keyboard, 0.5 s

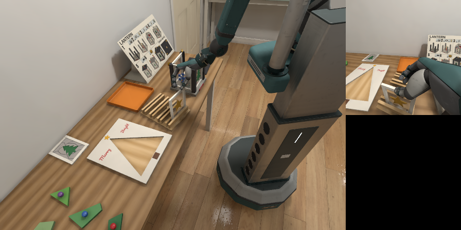R -25 560 686, -39 77 -50, -79 0 62, 22, tips 15 28 124, 21 65 125, 4 65 125. Base. Camera 1567, -7 74 67, 100 9 0

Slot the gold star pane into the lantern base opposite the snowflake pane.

> f15
